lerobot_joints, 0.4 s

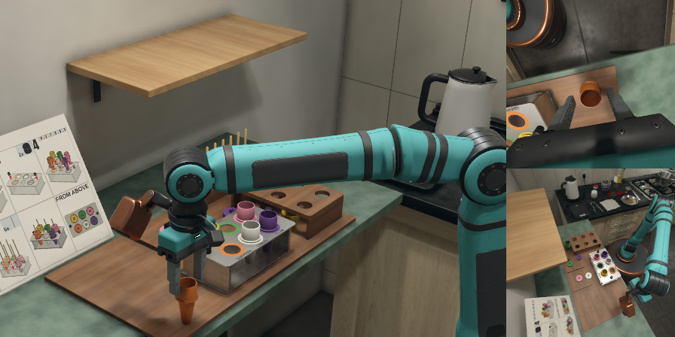R joints -62 4 91 0 85 45, 361 570 999, 0 0 -100, -29 96 0, 58. Camera -777 1282 1885, 72 -54 -43, -58 -81 4
{"j1.pos": -62.3, "j2.pos": 4.4, "j3.pos": 90.7, "j4.pos": -0.1, "j5.pos": 84.7, "j6.pos": 45.3, "grip.pos": 53}

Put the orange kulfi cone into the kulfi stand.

{"j1.pos": -62.3, "j2.pos": 4.3, "j3.pos": 92.7, "j4.pos": -0.1, "j5.pos": 82.7, "j6.pos": 45.4, "grip.pos": 53}
